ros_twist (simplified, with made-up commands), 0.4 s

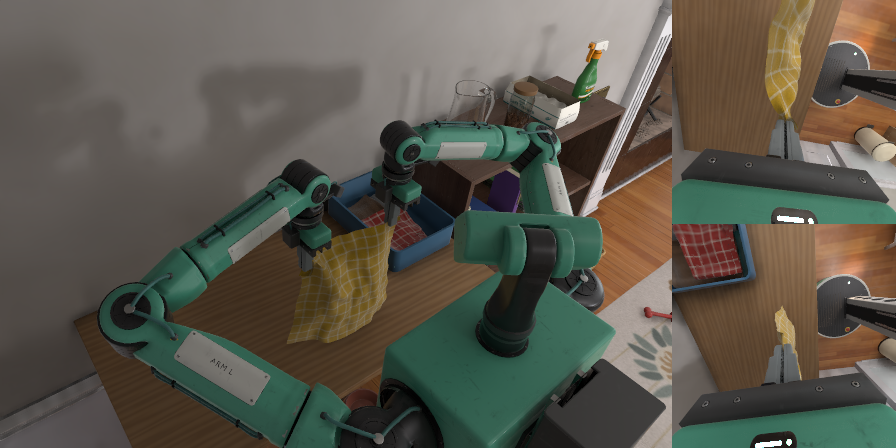R 468 -170 340, 1 0 -100, -100 0 -1, 2. L 471 70 340, 0 0 -100, -100 0 0, 2. Base. Camera -176 545 1158, 57 -49 -66, -62 -78 4

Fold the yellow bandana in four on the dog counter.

right_twist: {linear: {x: 0.000, y: 0.000, z: 0.000}, angular: {x: 0.00, y: 0.00, z: 0.00}}
right_gripper: {position: 0.003}
left_twist: {linear: {x: 0.000, y: 0.000, z: 0.000}, angular: {x: 0.00, y: 0.00, z: 0.00}}
left_gripper: {position: 0.003}
cmd_vel: {linear: {x: 0.000, y: 0.000}, angular: {z: 0.000}}
